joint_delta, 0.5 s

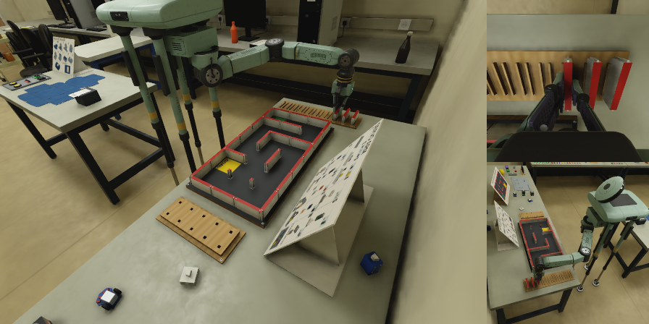R joints -65 97 93 72 83 89 83, 773 299 806, 0 0 -100, 100 -1 0, 11. Torso joints 597. Base. Camera 1021 -807 1382, -48 60 -64, 82 57 -7

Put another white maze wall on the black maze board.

R494549462536463543500489 B500500500
